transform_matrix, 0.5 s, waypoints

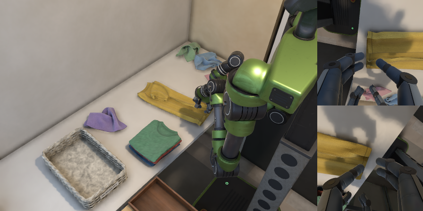R 369 -146 931, -8 14 -99, -86 -51 0, 23, tips 0 -21 145, 12 20 147, -12 20 146. L 360 -24 931, 2 -21 -98, 100 9 0, 24, tips 0 21 146, 12 -20 146, -12 -20 146. Base. Camera -160 948 2050, 45 -53 -72, -76 -65 1
right matrix: 0.507 -0.858 -0.083 0.369 -0.847 -0.514 0.136 -0.146 -0.159 0.002 -0.987 0.931; gripper: 0.023; thumb: 0.000 -0.021 0.145; index: 0.012 0.020 0.147; middle: -0.012 0.020 0.146
left matrix: -0.083 0.996 0.021 0.360 0.974 0.086 -0.212 -0.024 -0.213 0.002 -0.977 0.931; gripper: 0.024; thumb: 0.000 0.021 0.146; index: 0.012 -0.020 0.146; middle: -0.012 -0.020 0.146
base: 0.000 0.000 0.000

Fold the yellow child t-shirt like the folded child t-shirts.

right matrix: 0.509 -0.857 -0.083 0.369 -0.846 -0.516 0.135 -0.146 -0.159 0.002 -0.987 0.931; gripper: 0.024; thumb: 0.000 -0.022 0.145
left matrix: -0.087 0.996 0.016 0.360 0.973 0.088 -0.215 -0.024 -0.216 -0.003 -0.976 0.932; index: 0.012 -0.021 0.147; middle: -0.012 -0.021 0.147
base: 0.002 0.001 0.041
